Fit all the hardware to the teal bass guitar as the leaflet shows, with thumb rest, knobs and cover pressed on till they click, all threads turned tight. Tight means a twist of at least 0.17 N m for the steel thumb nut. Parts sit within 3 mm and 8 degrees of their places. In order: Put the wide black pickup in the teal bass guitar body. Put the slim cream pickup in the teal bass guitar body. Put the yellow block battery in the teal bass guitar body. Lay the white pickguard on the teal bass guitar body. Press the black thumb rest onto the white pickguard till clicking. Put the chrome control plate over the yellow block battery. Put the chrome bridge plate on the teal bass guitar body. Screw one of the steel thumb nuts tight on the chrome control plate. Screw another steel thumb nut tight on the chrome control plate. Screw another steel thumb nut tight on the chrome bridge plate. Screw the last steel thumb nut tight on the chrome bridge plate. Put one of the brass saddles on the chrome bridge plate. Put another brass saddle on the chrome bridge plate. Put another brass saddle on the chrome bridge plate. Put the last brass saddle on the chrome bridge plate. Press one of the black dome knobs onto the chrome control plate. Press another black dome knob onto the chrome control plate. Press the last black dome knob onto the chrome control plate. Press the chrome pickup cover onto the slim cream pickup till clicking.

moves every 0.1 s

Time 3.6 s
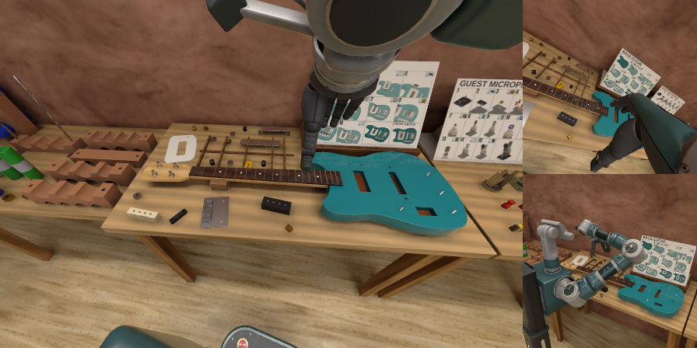C547 R523547312500600500533500594096t515488623i521606624m504606625r487607622l472604602e594508266 E519547

R498500499
hold
Ri501500500r500489501l500498501
Ri502500500m501500500r500458494l502476507
Ri502500500m502500500r502437467l506446496
Rm502500500r503450448l507439468
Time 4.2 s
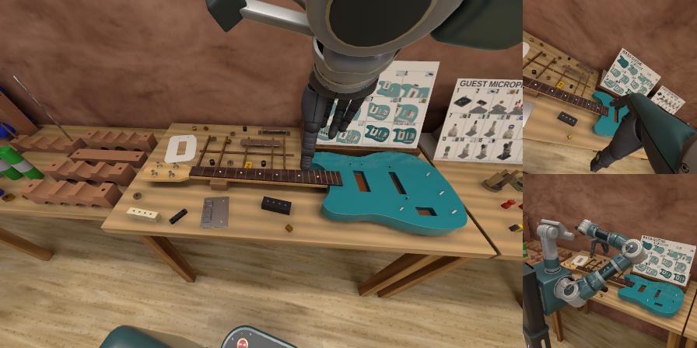C547 R523547312500600500533500594096t515488623i523605624m505606625r488550602l476562605e594508266 E519547

Rl505462455
Rl501489465
Rl500500486
Rr500501495l501500495
R499498499l501501497
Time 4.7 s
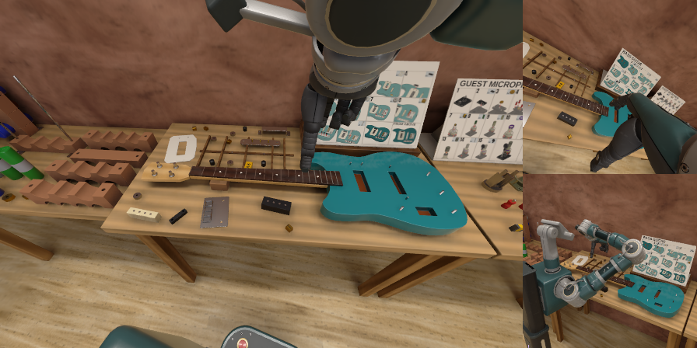C547 R523547312500600500533500594096t515488623i523606624m506606625r490540568l479538562e594508266 E519547

R499494499l500501497e501496500
R499489500r500500499l500501499e501490500
R498485500e501485500
R498481499e501482500
R498476499e500479499
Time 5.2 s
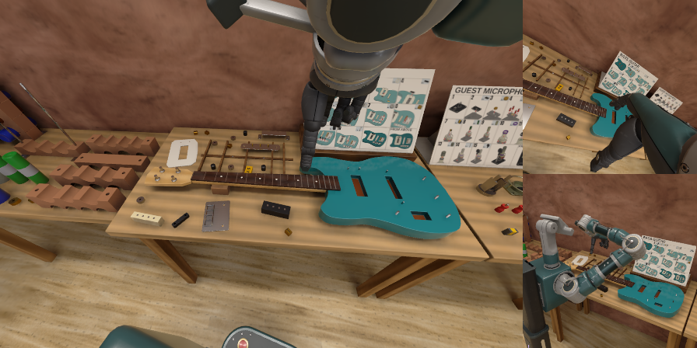C547 R523546312500600500533500594096t515488623i523606624m506606625r490540566l479539560e594509266 E519547

R499474499e500478499
R499475499e501479499
R499478499e501480500
R498480500e501480500
R498479500e500480500
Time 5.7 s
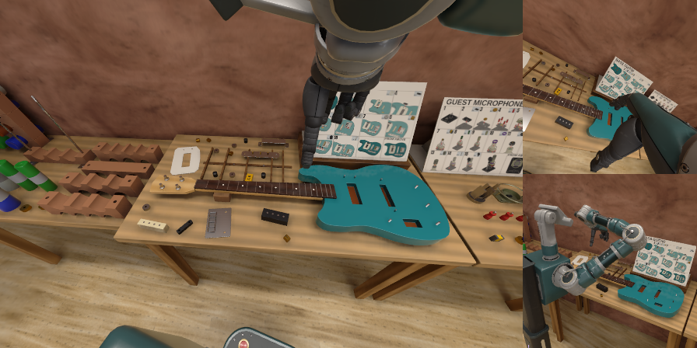C547 R523545312500600499533500594096t515488623i523606624m506606625r490540566l479539560e594507266 E519547

R498480499e501481500
R498481499e501481500
R499480499e501480500
R499478499e501479500
R498477499e501479500
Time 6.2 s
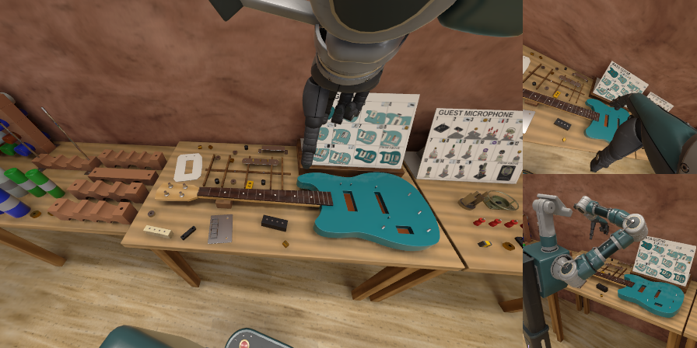C547 R524545312500600500533500594096t515488623i523606624m506606625r490540566l479539560e594508266 E519547

R498479499e501480500
R498479499e501480500
R498479499e501480500
R498479500e501480500
R498480500e501480500
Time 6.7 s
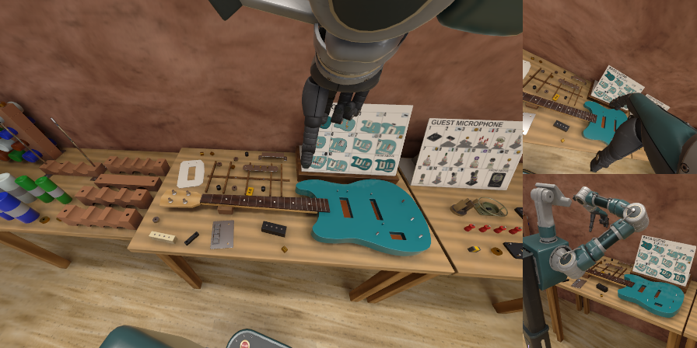C547 R523545312500600500533500594096t515488623i523606624m506606625r490540566l479539560e594507266 E519547

R499480499e501480500
R499478499e501479500
R498477499e501479500
R498478499e501479500
R498481499e501480500
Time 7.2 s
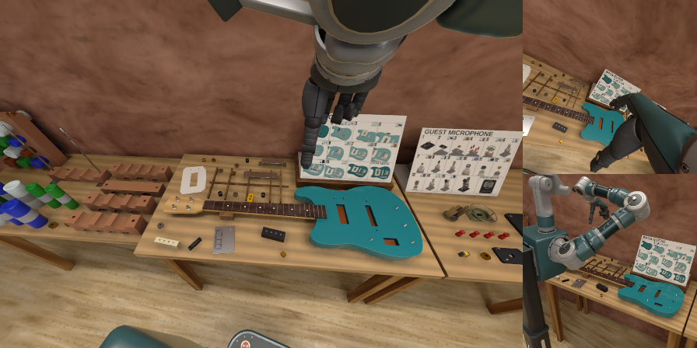C547 R523545312500600500533500594096t515488623i523606624m506606625r490540566l479539560e594508266 E519547

R498485499e502482501
R498490499e502488501
hold
hold
hold
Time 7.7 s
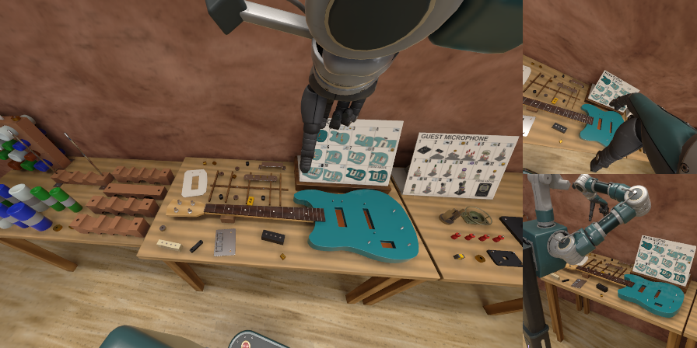C547 R523547312500600500533500594096t515488623i523606624m506606625r490540566l479539560e594508266 E519547

hold
hold
hold
B501503506
B503509518
B504516533
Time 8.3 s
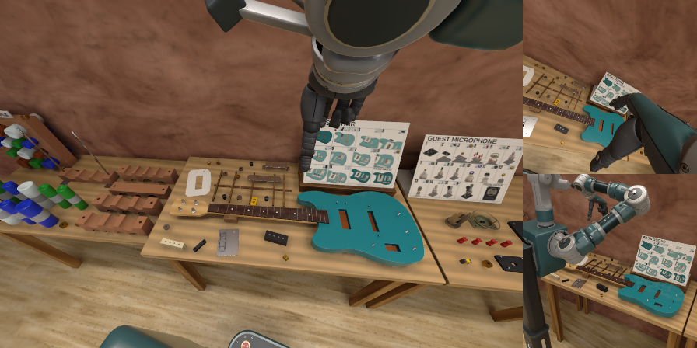C547 R523547312500600500533500594096t515488623i523606624m506606625r490540566l479539560e594508266 E519547

R495500502 B506523547
B507529559
B508533567
B509536572
B509536574
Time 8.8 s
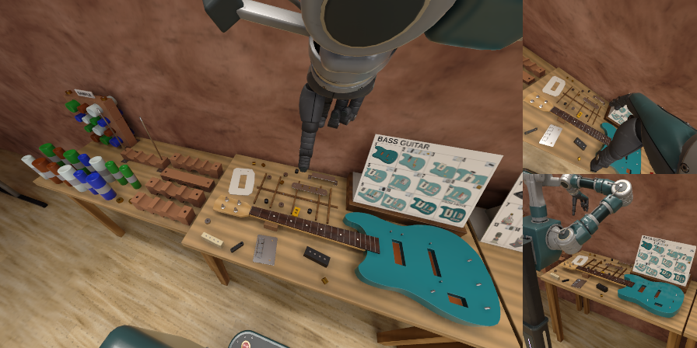C547 R523547312500600499533500594096t515488623i523606624m506606625r490540566l479539560e596508262 E519547

B508535572
B507533567
B507529559
B506524549
B504517536
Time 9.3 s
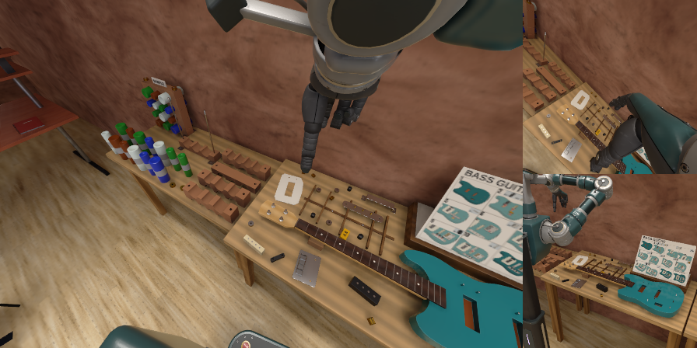C547 R524547311500600499533500594096t515488623i523606624m506606625r490540566l479539560e596508263 E519547

B503510522
hold
hold
hold
hold
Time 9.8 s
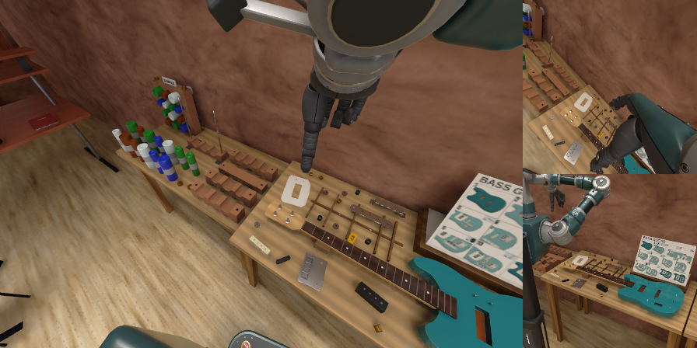C547 R524547311500600500533500594096t515488623i523606624m506606625r490540566l479539560e593508266 E519547

hold
hold
hold
hold
hold
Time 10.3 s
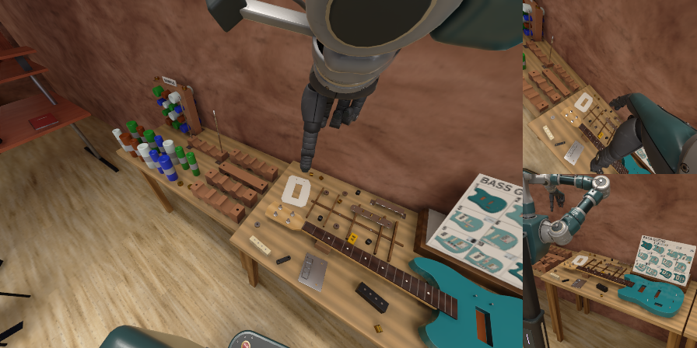C547 R523547312500600499533500594096t515488623i523606624m506606625r490540566l479539560e594508266 E519547

R507501504500501500500t500504501i500493501m500496500
R517503510500502500500t500509501i500488501m500491500
R530509517500504500500t500511501i501486501m500488500
R539517520501506500500t500513500i501488500m500488500
R544528519501506500500t500512500i500489500m500488500
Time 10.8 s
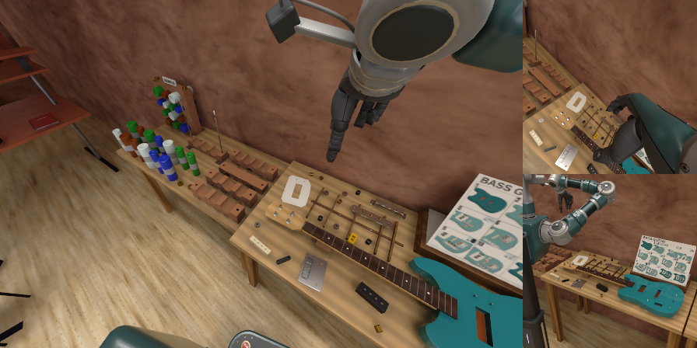C547 R538553319499600500540500592073t515502624i524588626m506592625r490540566l479539560e601514263 E519547

R543537515501506500500t500512500i500490500m500488500
R539544510500506499500t500507500i500496500m500489500e524528485
R535549507500506499500t500505500i500496500m500495500e521528485
R531552503501505500500t500504500m500497500e519531485
R529554500501505500500t500510499i499494499m500496499r500500499l500500499e519532484
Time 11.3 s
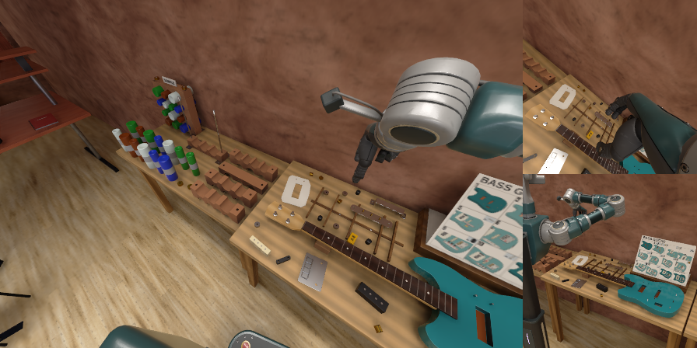C547 R558578324499600500549500587052t515513624i524579626m506580625r490540566l479539560e613530256 E519547

R528556497500505500500t500501500i500499500m500499500r500499500e516531484
R526557495500505499500t500499500i500501500e515531484
R523557492501505499500e512529484
R521556490501504500500t500499500e511528482
R521557488500504500500r500501500e508528484
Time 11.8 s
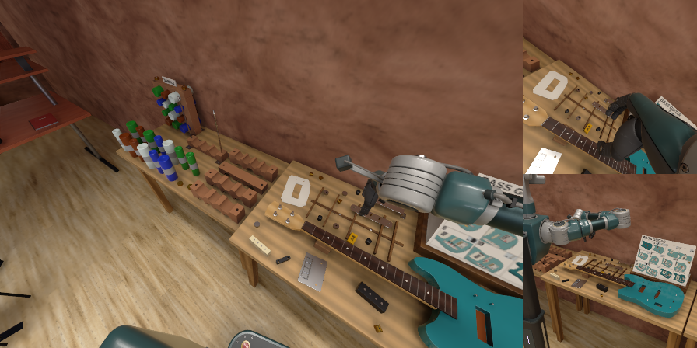C547 R571609320499600500556500583050t515514624i524579625m506579625r490540566l479539559e620546248 E519547

R521557486500505500500e507526484
R520557484500505500500
R518556481501504500500
R518555478501504500500
R518554476500505499500e503520484
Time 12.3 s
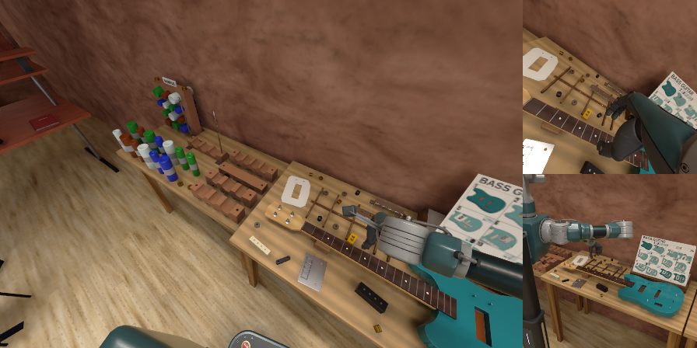C547 R581637312499600501562500578050t515514624i524579625m506580625r490540566l479539559e623561238 E519547

R517553473500505499500e502518485
R516551469500505500500e502518481
R515549465500505500500e501518480
R514547463500505500500e500516482
R511546466500504500500e499516487
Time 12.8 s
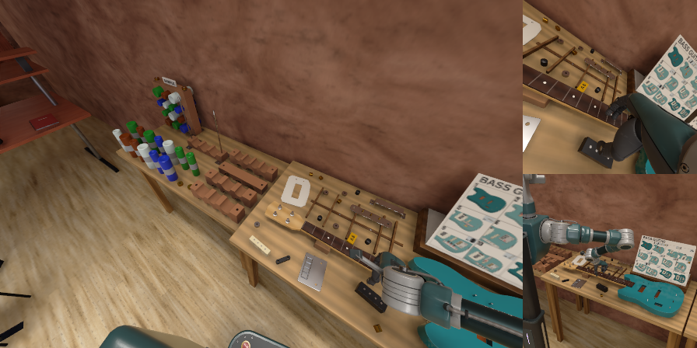C547 R591666293499600500570500572050t515514624i524579625m506580625r490540566l479539559e623570230 E519547

R508543471500504500500e498516492
R504534481e497515498
R501524490e497511502
R499512496
R499503499
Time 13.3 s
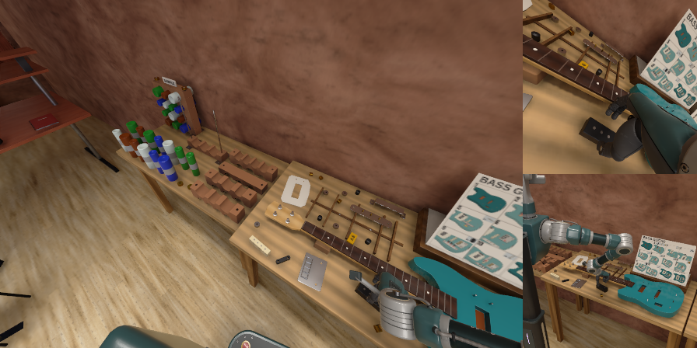C547 R593680286499600501572500570050t515514624i524579625m506580625r490540566l479539559e622576229 E519547

hold
R499499500
hold
hold
hold
R498499500
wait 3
R500502494500501500500
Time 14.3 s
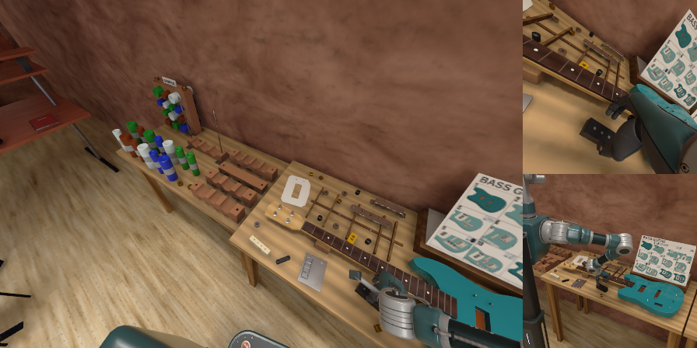C547 R593680287499600501572500570050t515514624i524579625m506580625r490540566l479539559e622576230 E519547

R501506490499501499500
R500509492
R499511498t500503500i500497500m500497500
R499510500t500508500i500492500m500492500
R499507500t500512500i500488500m500488500
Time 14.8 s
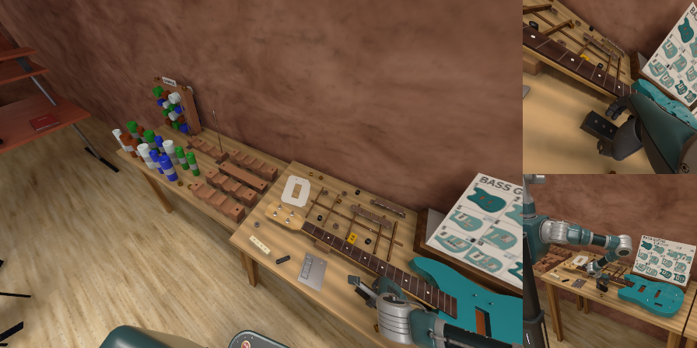C547 R593684284500600500572500569047t515516624i524578625m506578625r490540566l479539559e621579230 E519547

R499504499t500511500i500489500m500489500
R498501499t500502500i500498500m500498500
Rt501509498i499497499m500497498r500500498l500500499
Rt502520494i499492497m500492496r500500497l500500497
Rt502525491i499488496m500489495l501500497
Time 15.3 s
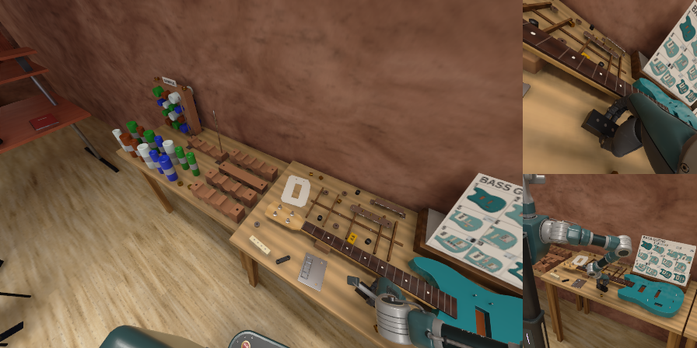C547 R593686284500600500572500569029t515525624i523569625m506569625r490540565l479539558e621580230 E519547

Rt502523492r500500497
R499498500t502525492i498485496m499486495r500500497l501501498
R499492500l500500498
R500483499501501500500r500500497l500500498
R505473498501504500500l500500498e506483488
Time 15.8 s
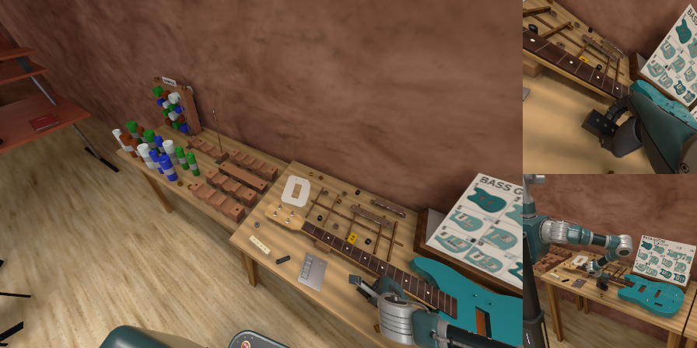C547 R594681284500600500573500568027t516525624i523568625m506568625r491540560l479539554e622578228 E519547

R513466495500508500500t502526491r500500497l500501498e508476482
R527464492500515500500
R540466487500523500500
R548473485500527500500m500488496r499501499l500501499
R549481485500528500500
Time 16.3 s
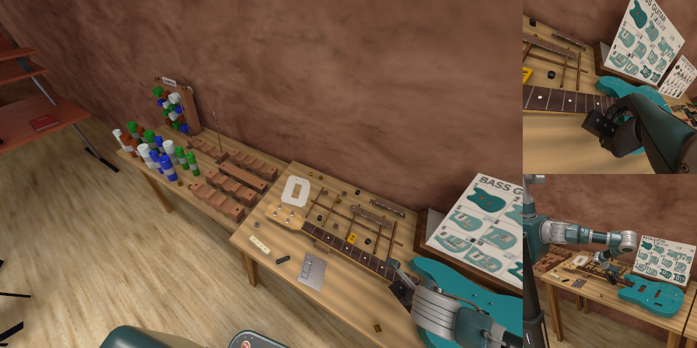C547 R613665279500600500593500538027t515526624i523568625m506568625r490541557l478541552e625567216 E519547

R549487486500528500500
R549492486500528500500i499486496m500487495r500501499l500501499
R549496485500528500500
R549499485500528500500e501494500
R549501485500528500500r500502499
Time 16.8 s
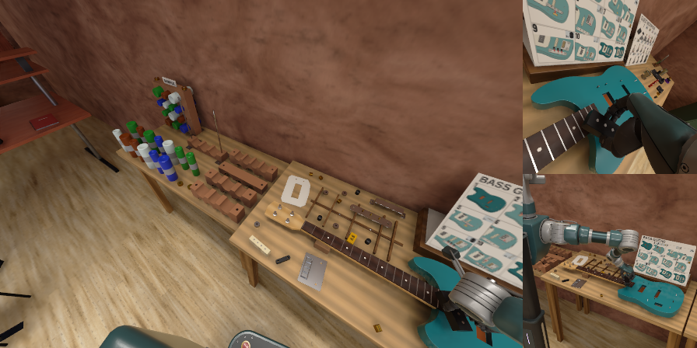C547 R639663271499600501599501486027t515526624i524568625m507568625r490542556l478542551e625563210 E519547

R549502486500528500500
R547505485499528500500
R544508486500526499500
R533511490500519499500
R520512494500512499500
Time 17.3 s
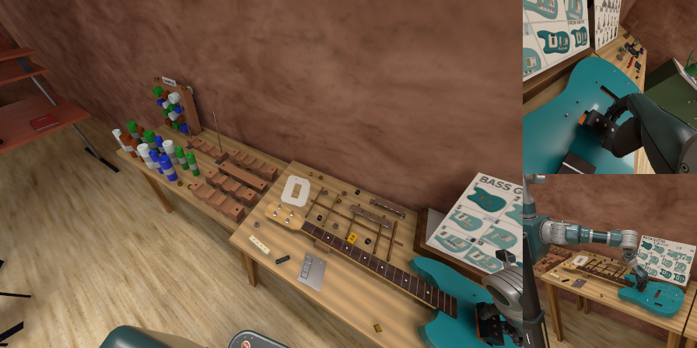C547 R661667264499600501585501447027t515526624i524568625m507568625r490543556l478542551e624565216 E519547

R508507497
hold
R498498499500500500500
R498498499
hold
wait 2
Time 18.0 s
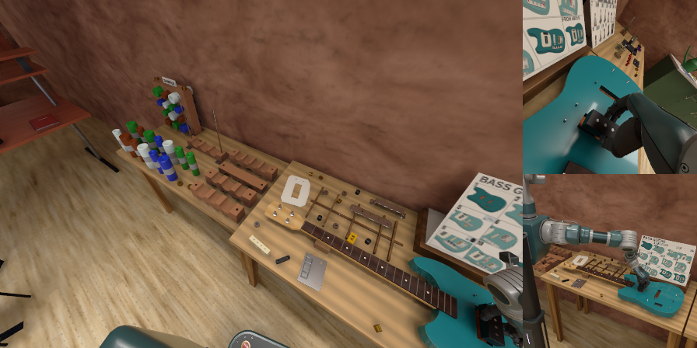C547 R663669264499600501582501443027t515526624i524568625m507568625r490543556l478542551e624566218 E519547

hold
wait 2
R500504499499501500500
R501508499498501500500
R501509500
R500509500
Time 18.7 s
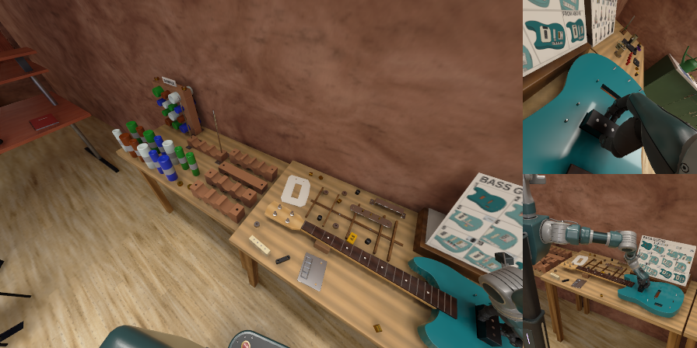C547 R664672264499600499582500442027t515526624i524568625m507568625r490543556l478542551e624568220 E519547

R499510499
R498510499
R498507499
hold
hold
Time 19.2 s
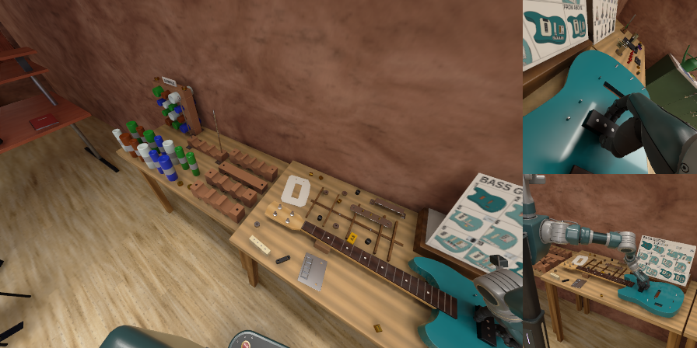C547 R664676264499600499582500442027t515526624i524568625m507568625r490543556l478542551e624570223 E519547

Rt501514497i499493499m499493498
Rt500501500i499500500m500499500
Rt500499500i500501500m500501500
Rt500499500i500502500m500502500
Rt500498500i500502500m500502500
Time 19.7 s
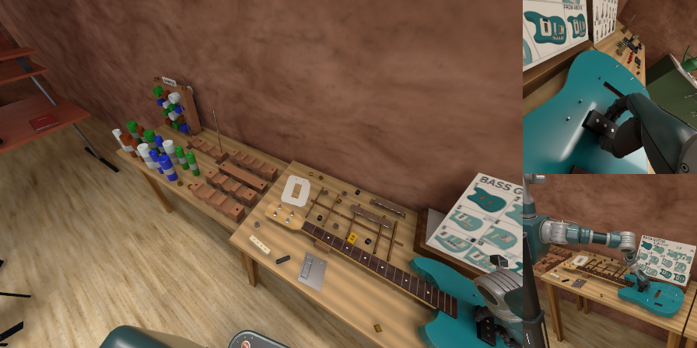C547 R664676264499600499582500442031t515523624i524569625m507570625r490543556l478542551e624570223 E519547

Rt500498500i500503500m500503500
Rt500493500i500508500m500507500r500498504l500498503
Rt500492500i500509500m500508500r500499503l500499503
Rt500492500i500509500m500507500r500498507l501498506
Rt500494501i500507501m500505501r500500504l500500504
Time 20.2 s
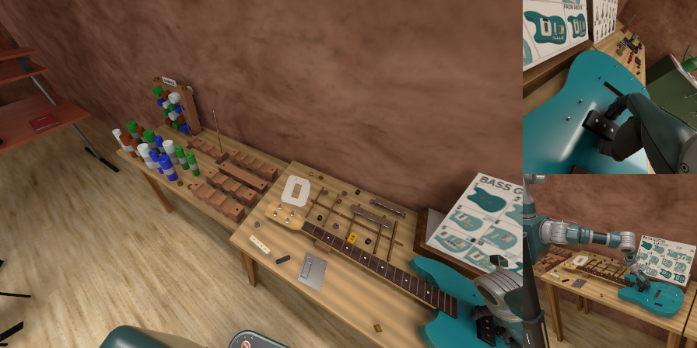C547 R664676264499600499582500442047t515516624i524577625m506578625r490541561l478540556e624570223 E519547

R499495499r500500504l500500503
R499485499t500500501i500501501m500501501r500499504l501499503
R489479504500497500500t500506500i500496500m500495500l501499503e502488492
R470478511500493499500e502487494
R453483518500489499500i500495500m500495500
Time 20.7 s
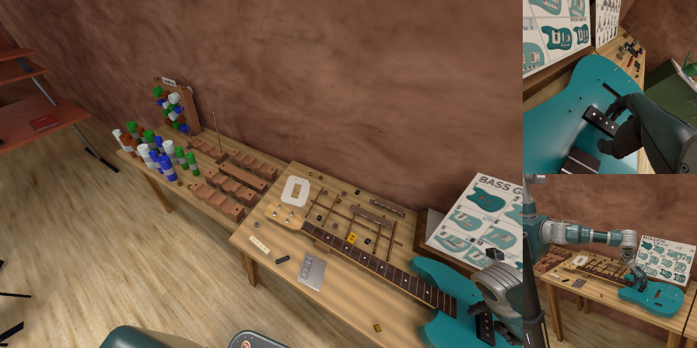C547 R656668267500600499586499448042t515519625i524577626m506575626r490540566l479539560e624566220 E519547

R444490522500486500500t500506499i500496499m500497499
R440496523500485501500t501515497i499492499m500493498r500500497l500500498
R439498523500485500500t500502500i500498500m500498500r499500500l500500499
R439499524500485500500t500496501i500501501m500502501r500500501l500500501e498506522
R439499524500485500500l500500501e496508528
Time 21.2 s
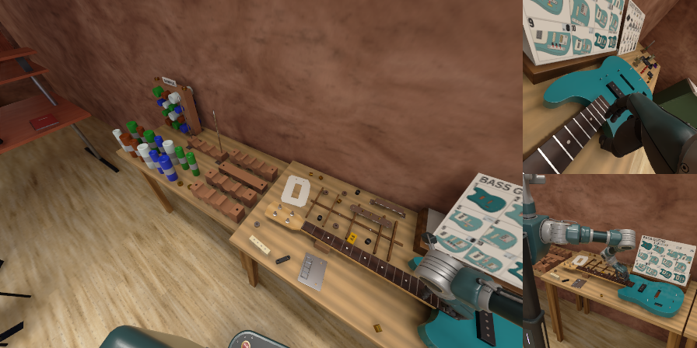C547 R625666280500600499596499474035t515523624i523573626m506572625r490540566l479539560e624568225 E519547

R439499524500485500500m500502500e494511530
R438500523500485501500e492512533
R439500523500485501500e489512537
R439500524500484500500e486513539
R439500524500484500500e483515539
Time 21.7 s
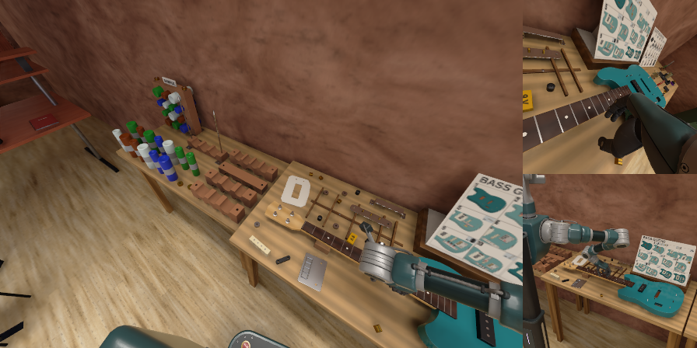C547 R596666291501600499600499499037t515521625i523573626m507573625r490540566l478539560e619574244 E519547

R439500523500485500500e479515541
R439500523500485500500e476513542
R439500523500485500500e472514541
R439500523500485500500e469513539
R439500523500485500500e466512538
